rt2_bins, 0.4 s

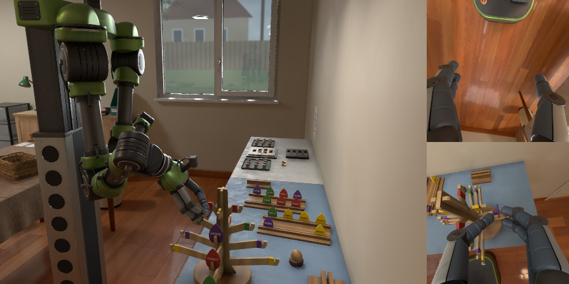R 457 -464 1040, 65 -12 -75, -22 -98 -3, 12, tips 0 -15 145, 12 14 147, -12 14 147. L 16 422 887, 0 0 -100, -100 0 0, 126, tips 0 75 145, 12 -74 147, -12 -74 147. Base. Camera 516 -1208 1404, -4 97 -24, 100 4 0

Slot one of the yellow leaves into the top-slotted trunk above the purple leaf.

0 180 157 165 126 128 125 227 128 127 128 128 128 128 128 128 128 128 128 128 128 128 128 0 128 128 128 128 128 128 128 128 128 128 128 128
